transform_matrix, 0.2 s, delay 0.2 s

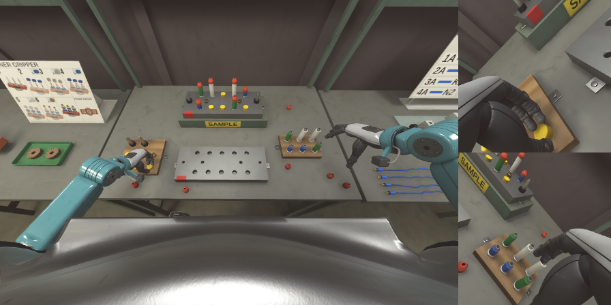R 360 -368 202, 0 0 -100, 98 20 0, 96, tips 15 -12 123, 23 106 124, 6 106 125. L 370 340 47, 1 0 -100, -100 1 -1, 21, tips 16 -29 124, 24 -65 125, 7 -64 124. Base. Head 0 60. Camera 96 0 636, 50 0 -87, 0 -100 0
right matrix: -0.203 0.979 0.002 0.360 0.979 0.203 0.001 -0.368 0.000 0.002 -1.000 0.202; gripper: 0.096; thumb: 0.015 -0.012 0.123; index: 0.023 0.106 0.124; middle: 0.006 0.106 0.125
left matrix: -0.009 -1.000 0.005 0.370 -1.000 0.009 0.001 0.340 -0.001 -0.005 -1.000 0.047; gripper: 0.021; thumb: 0.016 -0.029 0.124; index: 0.024 -0.065 0.125; middle: 0.007 -0.064 0.124
base: 0.000 0.000 0.000
head: -0.001 1.045

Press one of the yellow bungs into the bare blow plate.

right matrix: -0.203 0.979 0.002 0.360 0.979 0.203 0.002 -0.367 0.002 0.003 -1.000 0.201
left matrix: -0.008 -1.000 -0.001 0.368 -1.000 0.008 0.000 0.340 0.000 0.001 -1.000 0.044; gripper: 0.000; thumb: 0.017 -0.048 0.118; index: 0.023 -0.056 0.123; middle: 0.006 -0.055 0.122
